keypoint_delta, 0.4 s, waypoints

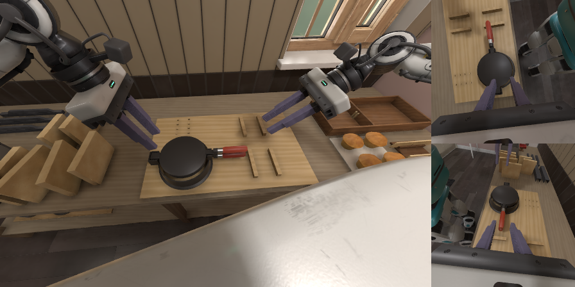R 162 312 301, -71 70 -6, -8 0 100, 40. L -166 295 233, 26 97 2, 8 0 -100, 39. Base. Head -19 54. Camera 532, 0 81 59, 100 0 0

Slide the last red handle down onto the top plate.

done
